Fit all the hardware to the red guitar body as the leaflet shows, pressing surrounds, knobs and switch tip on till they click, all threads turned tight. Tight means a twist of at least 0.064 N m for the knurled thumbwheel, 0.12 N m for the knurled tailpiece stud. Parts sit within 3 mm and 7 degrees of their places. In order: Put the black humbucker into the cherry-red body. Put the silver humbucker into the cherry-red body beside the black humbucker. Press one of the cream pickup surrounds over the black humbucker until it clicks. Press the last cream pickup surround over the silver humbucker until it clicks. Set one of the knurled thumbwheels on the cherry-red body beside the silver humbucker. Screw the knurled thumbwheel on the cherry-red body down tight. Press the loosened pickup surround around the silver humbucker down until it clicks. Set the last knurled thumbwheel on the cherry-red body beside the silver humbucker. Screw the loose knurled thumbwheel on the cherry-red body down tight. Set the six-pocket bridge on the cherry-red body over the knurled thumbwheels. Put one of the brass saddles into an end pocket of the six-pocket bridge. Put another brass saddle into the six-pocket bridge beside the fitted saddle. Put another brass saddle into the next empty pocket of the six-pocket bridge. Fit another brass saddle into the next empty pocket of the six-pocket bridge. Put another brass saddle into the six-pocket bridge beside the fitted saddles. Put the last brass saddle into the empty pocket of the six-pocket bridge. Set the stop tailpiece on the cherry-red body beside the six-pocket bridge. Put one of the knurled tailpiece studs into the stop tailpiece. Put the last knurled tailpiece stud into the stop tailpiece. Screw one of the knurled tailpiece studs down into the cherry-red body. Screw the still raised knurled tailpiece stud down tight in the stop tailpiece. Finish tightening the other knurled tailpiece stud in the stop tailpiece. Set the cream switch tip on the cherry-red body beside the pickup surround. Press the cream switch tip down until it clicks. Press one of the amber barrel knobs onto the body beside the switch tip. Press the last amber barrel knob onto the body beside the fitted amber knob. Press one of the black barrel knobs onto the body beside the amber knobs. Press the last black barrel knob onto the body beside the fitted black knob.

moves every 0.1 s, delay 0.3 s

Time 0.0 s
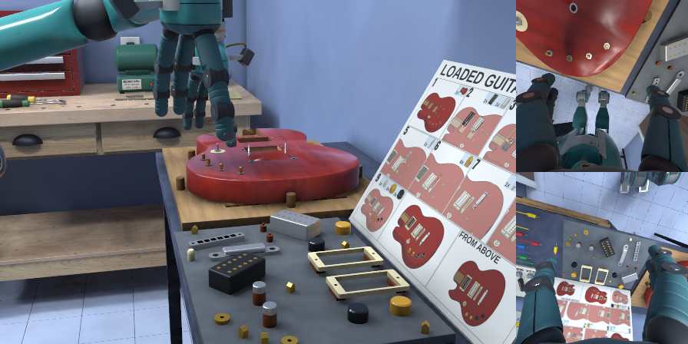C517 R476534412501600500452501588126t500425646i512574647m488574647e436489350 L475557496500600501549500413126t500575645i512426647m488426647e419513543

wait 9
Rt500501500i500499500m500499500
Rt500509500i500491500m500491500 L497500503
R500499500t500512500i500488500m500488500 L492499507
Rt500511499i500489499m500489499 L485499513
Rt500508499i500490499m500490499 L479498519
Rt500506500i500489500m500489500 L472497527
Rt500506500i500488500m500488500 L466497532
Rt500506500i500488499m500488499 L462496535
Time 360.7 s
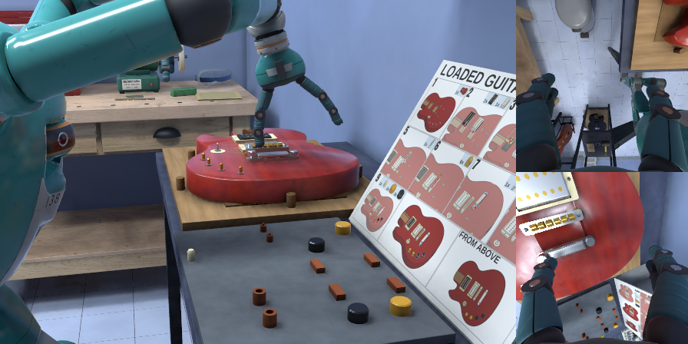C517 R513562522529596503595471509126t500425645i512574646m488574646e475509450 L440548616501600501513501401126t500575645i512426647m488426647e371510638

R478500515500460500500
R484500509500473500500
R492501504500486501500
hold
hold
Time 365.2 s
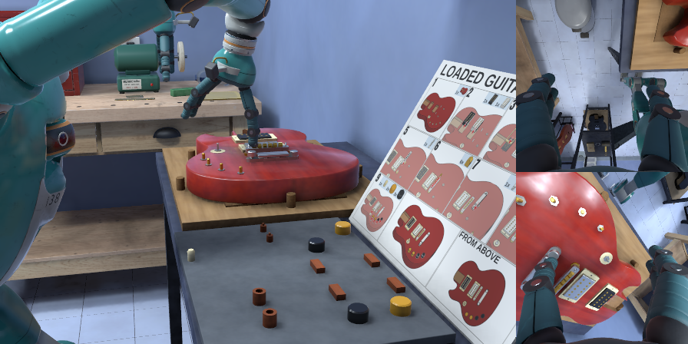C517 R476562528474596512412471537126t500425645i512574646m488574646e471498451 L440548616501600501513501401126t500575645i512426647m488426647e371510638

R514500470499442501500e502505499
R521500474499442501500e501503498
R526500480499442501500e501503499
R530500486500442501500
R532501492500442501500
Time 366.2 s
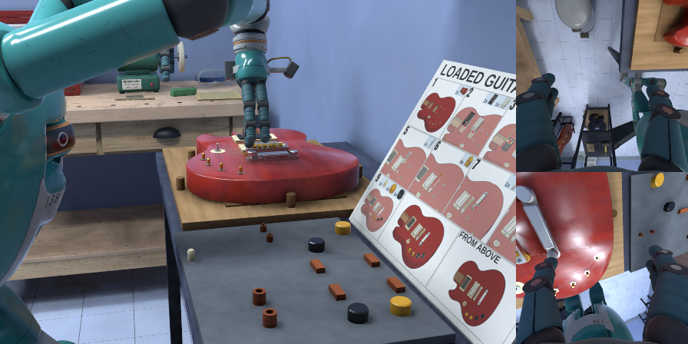C517 R494562503506596472520471406126t500425645i512574646m488574646e474506447 L440548616501600501513501401126t500575645i512426647m488426647e371510638

R516501529500441501500
R509501533500441501500
R501500534500442500500
R494500533500442500500
R488501531500442501500
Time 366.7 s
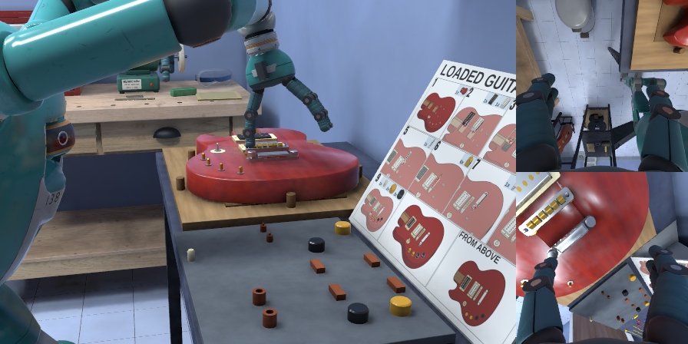C517 R508562515528596492593471475126t500425645i512574646m488574646e475508448 L440548616501600501513501401126t500575645i512426647m488426647e371509638

R481501528500441501500
R478501522500445501500
R485500512500466500500
R495500504500488500500
hold
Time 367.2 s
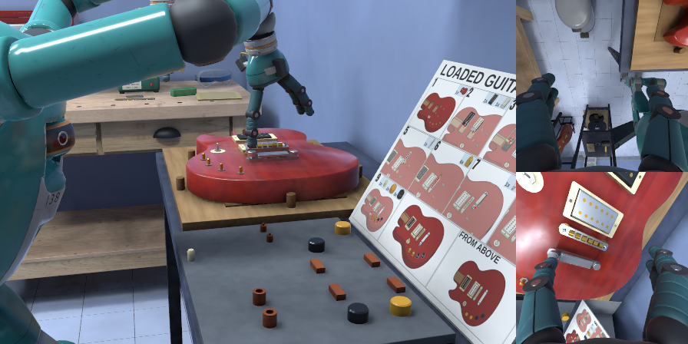C517 R504562533520596521564471571126t500425645i512574646m488574646e477515449 L440548616501600501513501401126t500575645i512426647m488426647e371509638

R500501499
R500502499
R500509499
R502515499500504500500
R512511492500524500500e499496496
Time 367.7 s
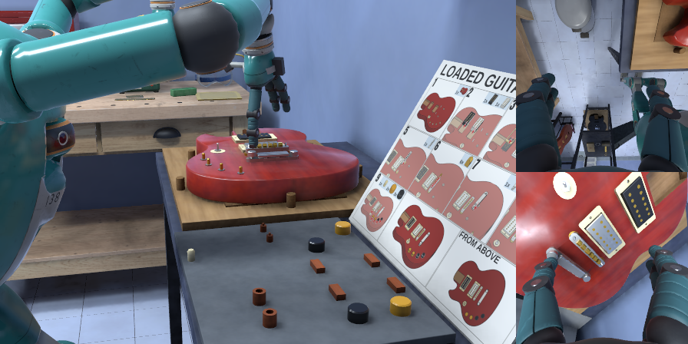C517 R500562536512596526540471587126t500425645i512574646m488574646e477517449 L440548616501600501513501401126t500575645i512426647m488426647e371509638

R520510482500546499500
R520509473501557498500
R516509469502559498500
R509508466502560497500
R501508465501560496500
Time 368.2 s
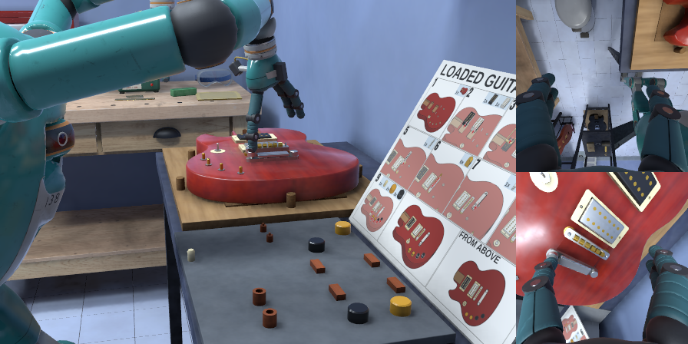C517 R504564532520596519567473569126t500425645i512574646m488574646e477515449 L440549616501600501513501401126t500575645i512426647m488426647e371510638

R494508466500559496500
R487508468499559496500t500497499
R480508472498559496500e498494500
R474508477497559497500e498494502
R470508483497559497500t500497499e498494504
